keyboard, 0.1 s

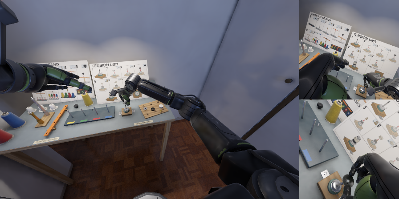R -159 436 494, 1 100 0, -68 1 73, 12, tips 18 28 107, 18 65 108, 6 44 64, -10 42 57, -22 41 52. L -235 173 301, 52 66 54, 74 -4 -67, 96, tips 15 12 123, 21 -106 124, 4 -106 125, -13 -107 122, -28 -104 102. Camera 522, 0 63 77, 100 0 0

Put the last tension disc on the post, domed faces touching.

R> f2 x4
